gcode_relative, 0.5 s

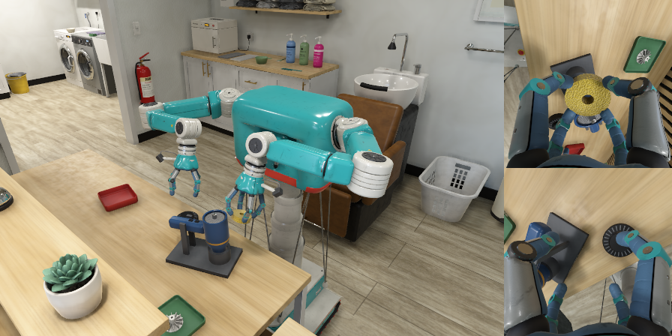R 431 -142 168, 30 12 -95, -95 -3 -31, 93, tips 0 -53 123, 53 0 123, 0 53 123, -53 0 123. L 446 141 210, 30 -9 -95, 59 80 11, 53, tips 0 33 123, 33 0 123, 0 -33 123, -33 0 123. Base. Camera 1066 710 819, -67 -57 -48, -65 76 -1

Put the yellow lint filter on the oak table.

T1 G91 G1 X44.8 Y68.1 Z24.5 A11.6 B7.1 C-21.8 S93.1
T2 G91 G1 X-18.9 Y44.2 Z-116.9 A4.4 B13.1 C0.6 S37.7
